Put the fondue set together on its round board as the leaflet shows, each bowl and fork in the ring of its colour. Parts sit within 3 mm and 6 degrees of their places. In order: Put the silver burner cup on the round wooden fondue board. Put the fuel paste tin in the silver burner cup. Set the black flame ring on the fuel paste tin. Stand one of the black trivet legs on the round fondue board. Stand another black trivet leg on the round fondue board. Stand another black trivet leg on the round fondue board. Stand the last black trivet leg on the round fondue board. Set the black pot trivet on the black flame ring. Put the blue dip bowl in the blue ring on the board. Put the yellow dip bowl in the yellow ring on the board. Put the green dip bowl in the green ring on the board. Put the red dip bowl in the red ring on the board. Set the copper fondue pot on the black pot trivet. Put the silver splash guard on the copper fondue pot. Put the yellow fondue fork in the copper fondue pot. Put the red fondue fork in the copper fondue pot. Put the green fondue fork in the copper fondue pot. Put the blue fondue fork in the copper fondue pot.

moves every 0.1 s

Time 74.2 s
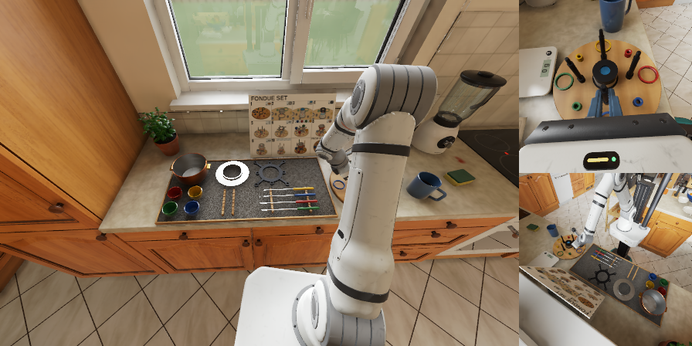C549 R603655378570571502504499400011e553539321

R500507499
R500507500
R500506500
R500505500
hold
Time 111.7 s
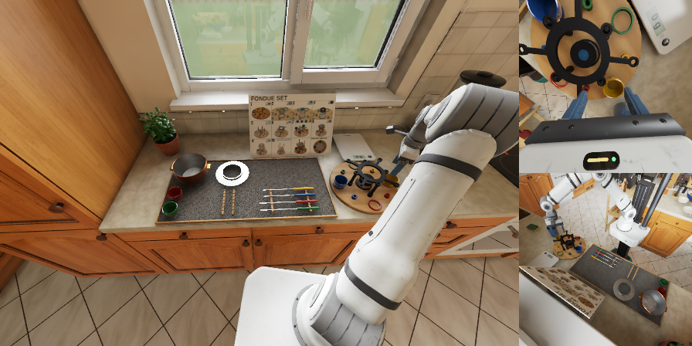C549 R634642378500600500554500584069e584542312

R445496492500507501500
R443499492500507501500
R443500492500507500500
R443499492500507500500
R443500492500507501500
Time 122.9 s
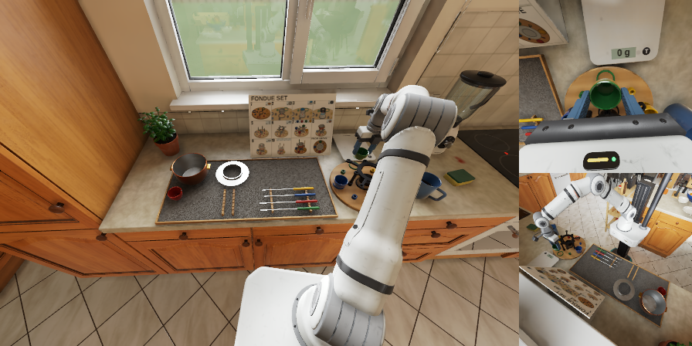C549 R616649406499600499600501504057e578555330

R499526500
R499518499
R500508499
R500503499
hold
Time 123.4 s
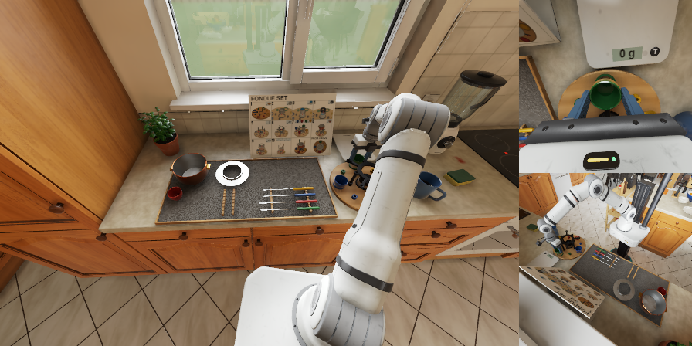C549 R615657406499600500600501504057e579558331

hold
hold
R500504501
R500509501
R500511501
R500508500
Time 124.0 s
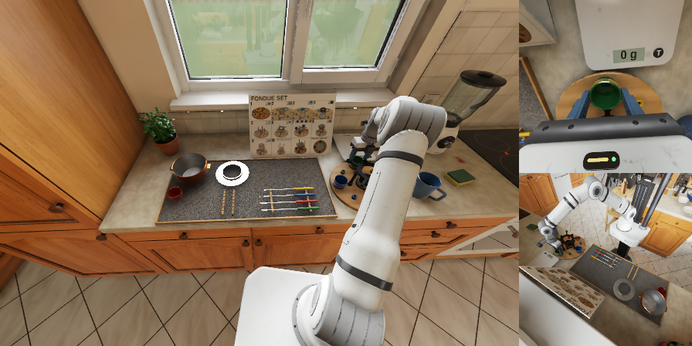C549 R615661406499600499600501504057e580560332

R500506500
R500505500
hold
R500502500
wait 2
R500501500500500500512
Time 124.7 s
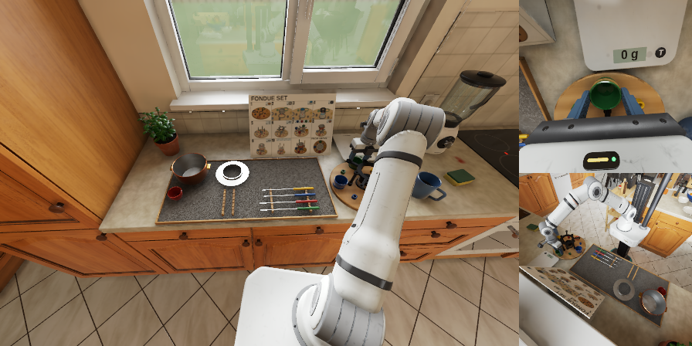C549 R615662407499600499600501504057e580561333

hold
hold
hold
hold
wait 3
R500487500
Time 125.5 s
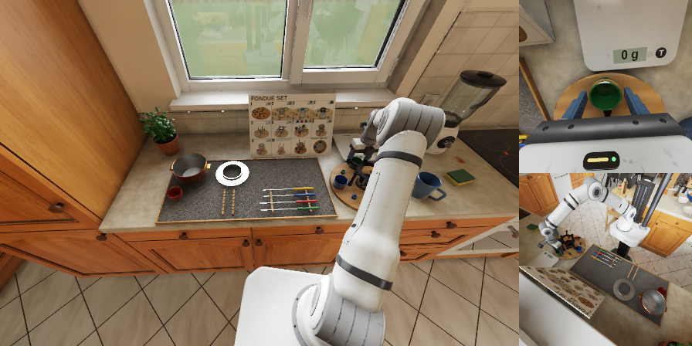C549 R615663406499600499600501504069e580561333

R498474500
R489464498
R477461495
R464464492
R456470490
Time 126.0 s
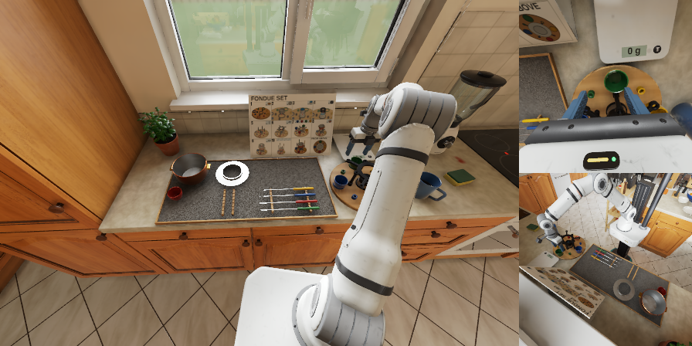C549 R607646405499600500600501503069e573550327

R451481490
R448491489
R446497489
R445499488
R445499488
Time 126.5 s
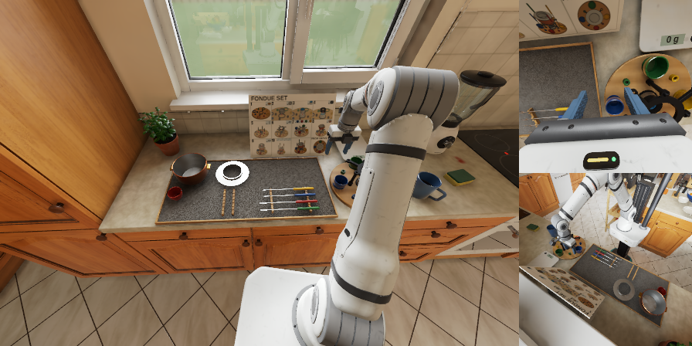C549 R580641399500600500600500503069e559539320

R445500488
R445500489
R446500489
R446499489
R445499488
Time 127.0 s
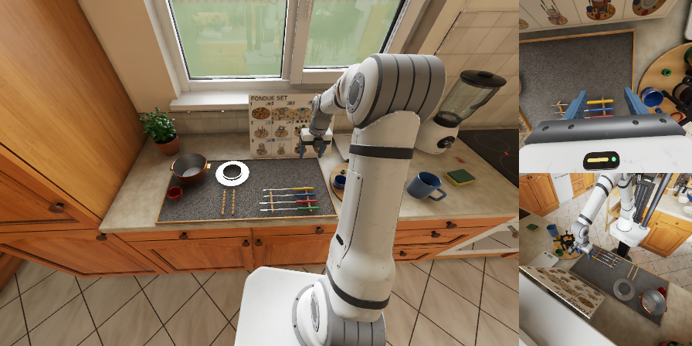C549 R551641393500600499600500503069e546533315

R445500488
R445500488
R446500489
R445500489
R445499489
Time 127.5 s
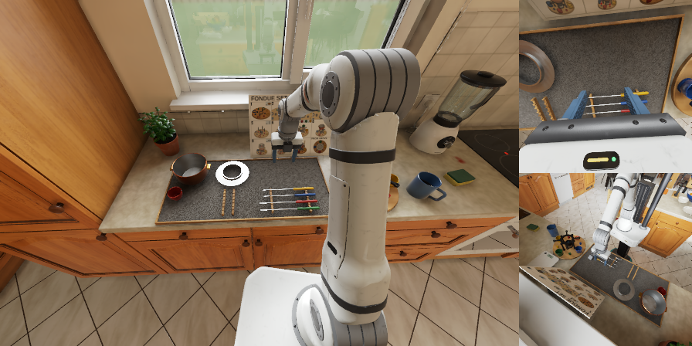C549 R523641387500600499600500503069e534531311

R445499488
R446500488
R446500488500499501500
R445500488
R445499488
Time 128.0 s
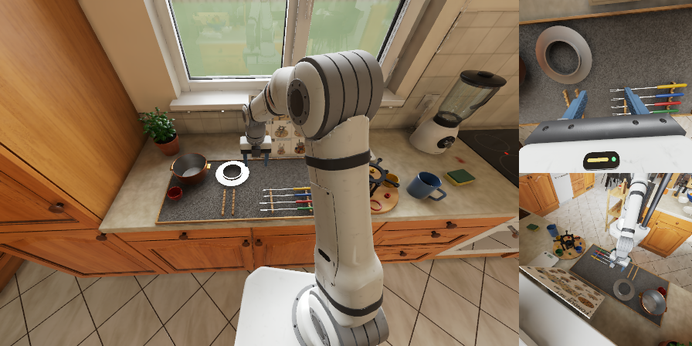C549 R494641381500600500600500504069e523531309

R445500488
R446500489
R446500488
R446500488
R445500488
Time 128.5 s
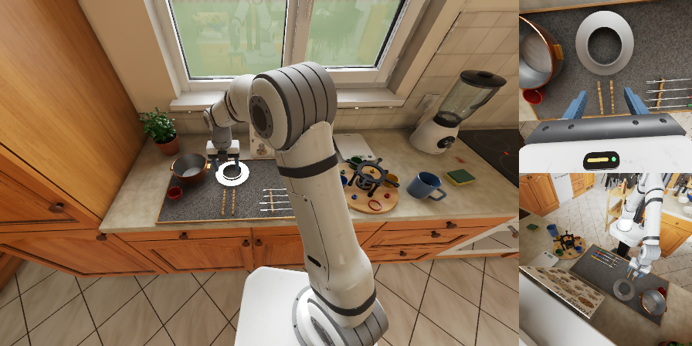C549 R466641375500600500600500504069e510535308

R445500488
R446500488
R446500488
R446500489
R446502488
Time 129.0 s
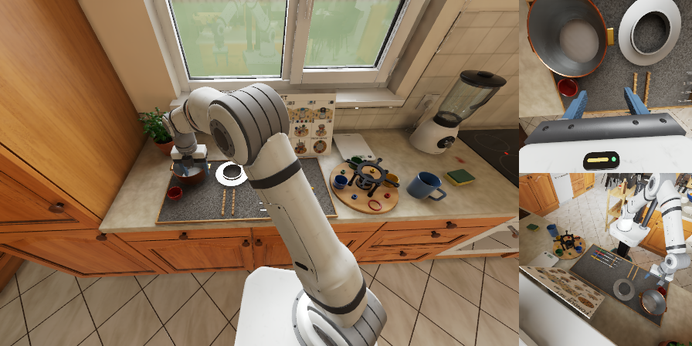C549 R437641369500600500600500504069e495543308

R448509488
R451518489
R459525491
R468526493
R482522496
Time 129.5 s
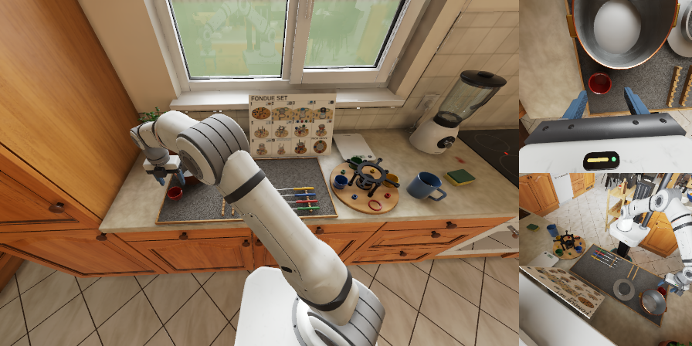C549 R414650363500600499600500504069e480556309

R494516499
R500508501
R501503500
hold
hold
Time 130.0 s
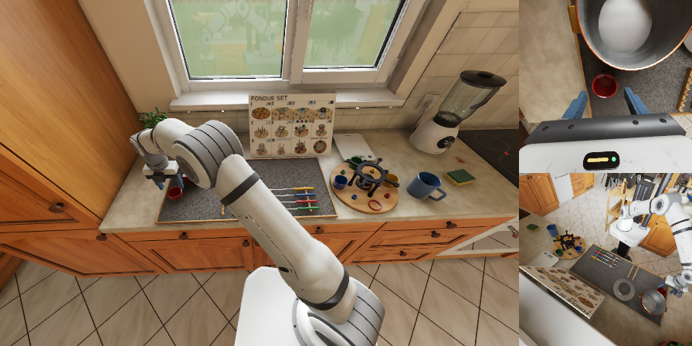C549 R412655363500600500600500504069e479558310

hold
R500507500500500499500
R499513500
R499516500
R499514500
R500514500
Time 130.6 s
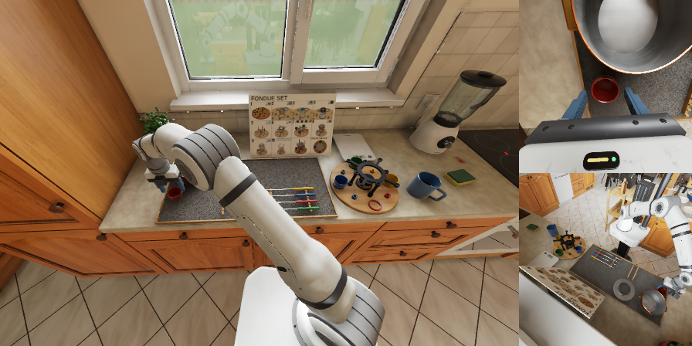C549 R412660363501600500600499504069e477561311

R500513500
R500511500
R501509500
hold
R500502500
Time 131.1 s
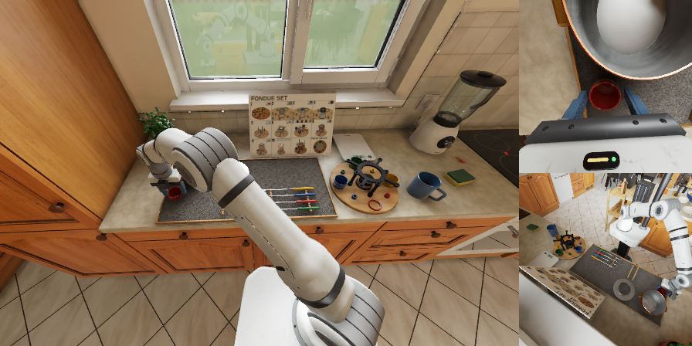C549 R412666363501600499600499504069e476564312

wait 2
R500500500500500500460
R500500500500500500460
R500500500500500500460
R500499500500500500460
R500499500500500500460
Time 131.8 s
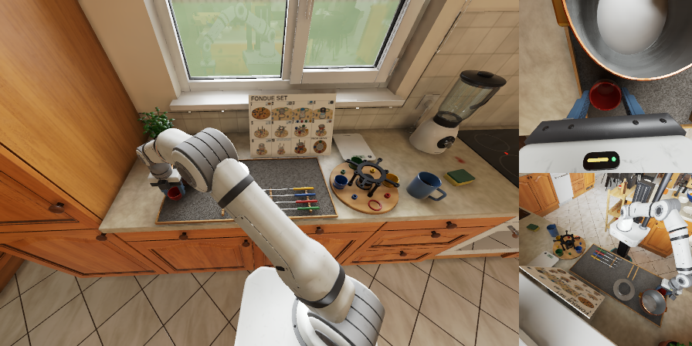C549 R412666363501600499600499504057e476564312

R500499500500500500490
R500500499500500500490
R500500499500500500490
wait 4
R500490500
R500479500
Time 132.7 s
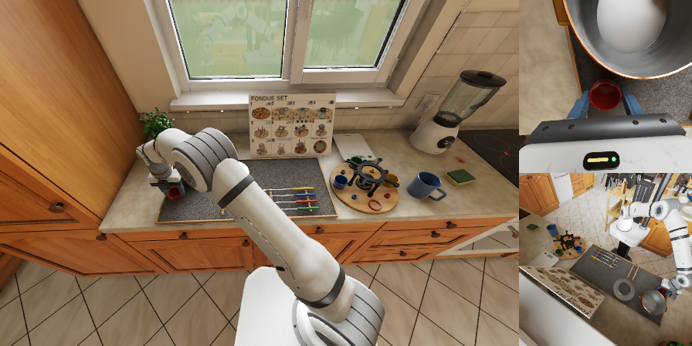C549 R412665363501600499600499504057e476563312

R501472500
R504472500
R513470500
R524468499
R535466498
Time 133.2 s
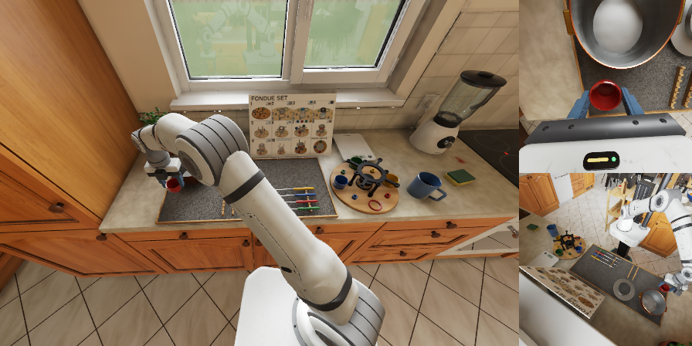C549 R417650363501600500600500504057e482553309

R543467497
R549473497
R553480497
R555489497
R556495497
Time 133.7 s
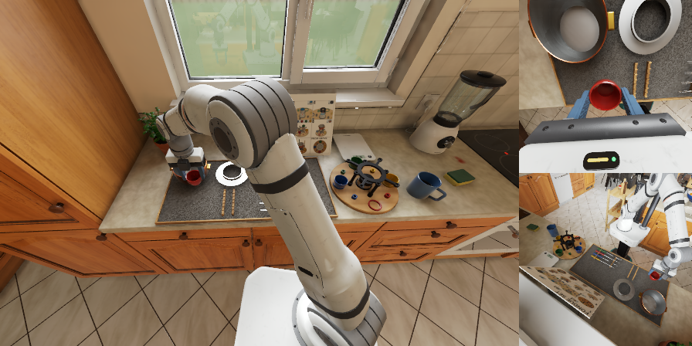C549 R443637361500600500600500504057e500536302

R557498496
R557499496
R557499497
R557500497
R557500497
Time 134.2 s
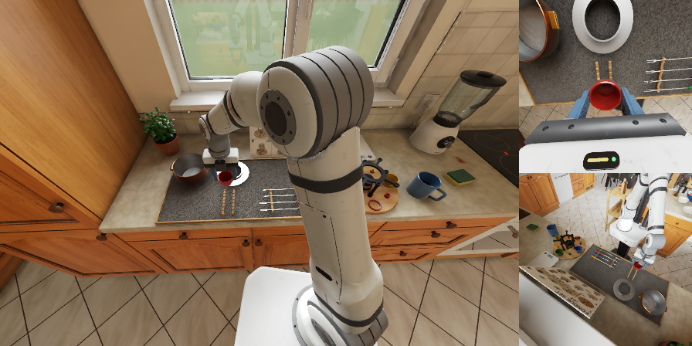C549 R472637360500600499600500504057e516527296

R557500497500501500500
R557499497
R557499496
R557499496
R557499497
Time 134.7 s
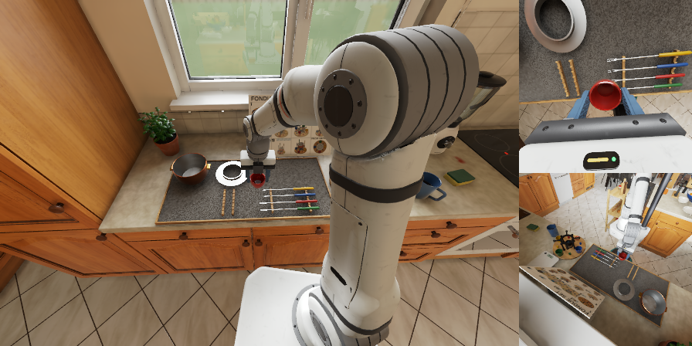C549 R502637358499600499600501504057e530521290

R558500497
R558500497
R557500497
R557499497
R558499497
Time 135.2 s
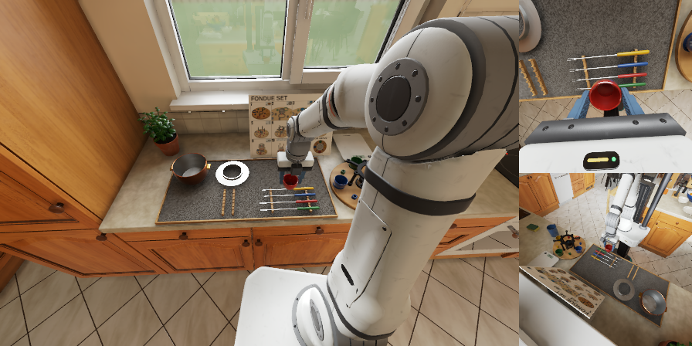C549 R532637356499600499600501503057e540519285

R558499497
R558500497
R558500497
R558500497
R558500497
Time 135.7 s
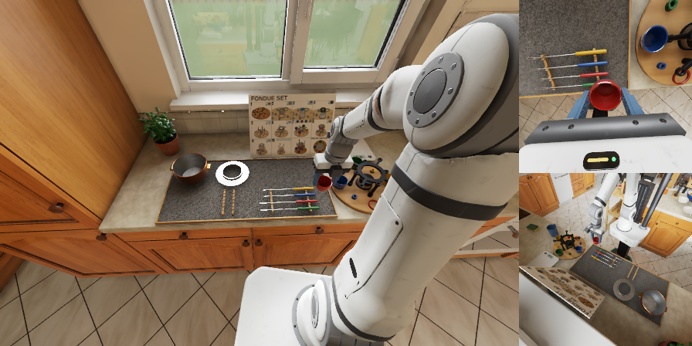C549 R561637354499600500600501503057e548519284

R558500497
R559499497
R559499498
R558500497
R558500497
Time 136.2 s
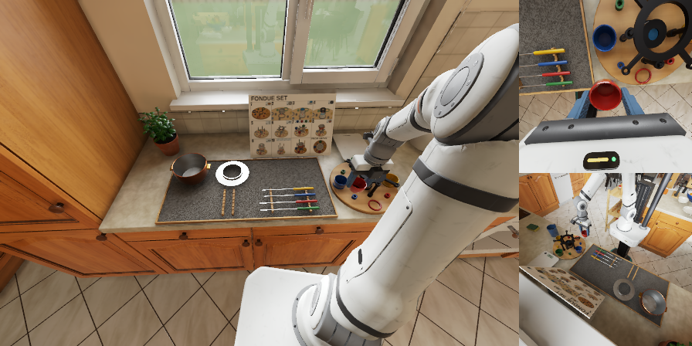C549 R591637352498600500600502503057e558521287

R558500497
R556503498
R551509498
R534520499
R516530500
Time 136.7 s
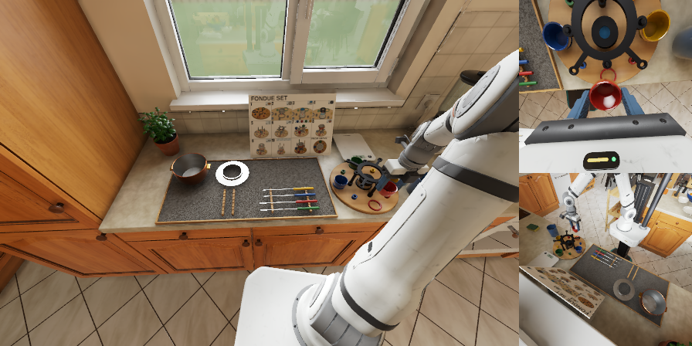C549 R617641350498600500600502503057e571526293

R504535501
R501534500
R501527500
R500518500
R500509500
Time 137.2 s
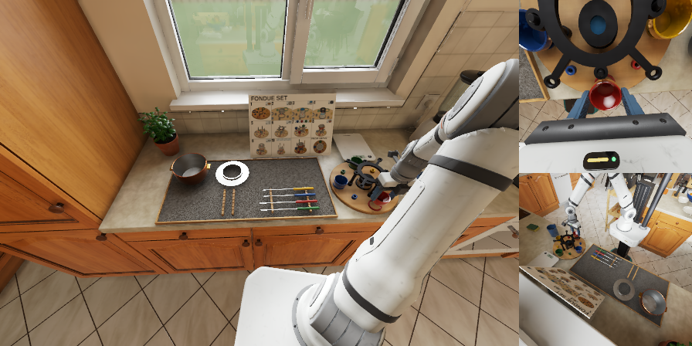C549 R618656350499600499600501504057e577532300

hold
R500500500
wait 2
R500505499501500500500
R499511499
R499513499
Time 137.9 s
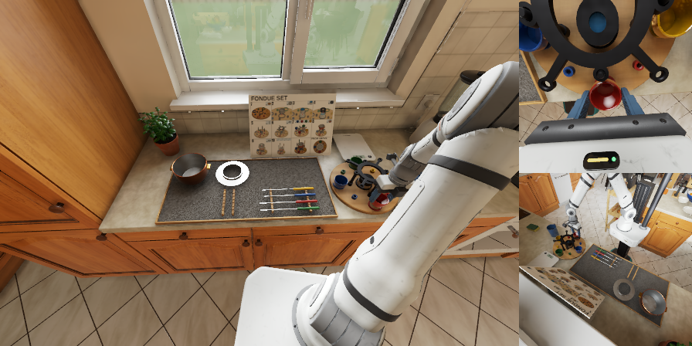C549 R618659350499600500600501503057e578533301

R500510499
R500507499
R500505499
hold
R500501500
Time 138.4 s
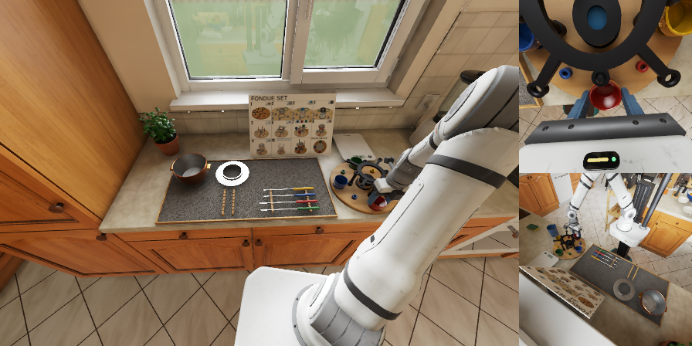C549 R618663350499600501600501503057e580534303

hold
hold
R500501500500500500512
hold
hold
hold
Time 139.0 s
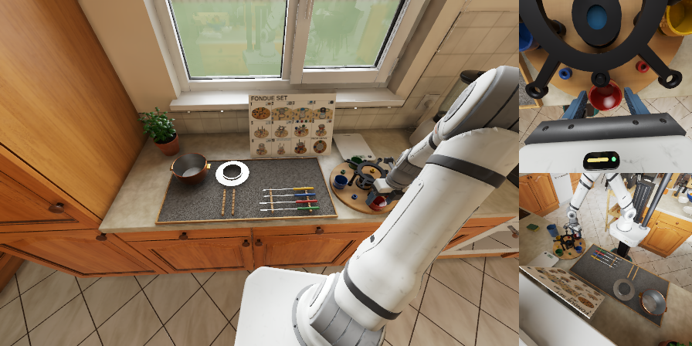C549 R618663350499600500600501503069e580534303

R500495499
R500487500
R500483500
R500485500
R500491500
